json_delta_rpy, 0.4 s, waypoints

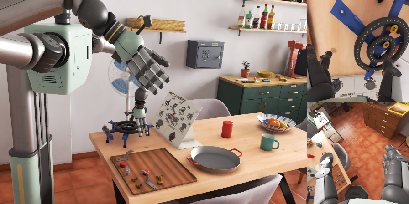R 496 -411 641, 79 9 -60, -4 -98 -19, 126, tips 0 -75 145, 23 74 147, 0 74 147, -23 74 147. L 312 465 113, -13 18 -97, -59 78 22, 126, tips 0 73 146, 23 -101 130, 0 -73 147, -23 -99 132. Base. Camera 538 -1171 789, -7 95 -29, 99 10 6

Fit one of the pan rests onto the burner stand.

{"right": {"position": {"x": 0.1, "y": 0.2, "z": 0.2}, "rotation": {"roll": 0.0, "pitch": -0.1, "yaw": 0.0}}, "left": {"position": {"x": -2.7, "y": -32.5, "z": 6.2}, "rotation": {"roll": -1.0, "pitch": -2.1, "yaw": -8.8}, "grip": 0.89, "thumb": {"thumb_x": 0.0, "thumb_y": -8.0, "thumb_z": -0.7}, "index": {"index_x": 0.0, "index_y": -1.4, "index_z": -1.4}, "middle": {"middle_x": 0.0, "middle_y": 10.7, "middle_z": 0.0}, "ring": {"ring_x": 0.0, "ring_y": -3.5, "ring_z": -3.0}}}
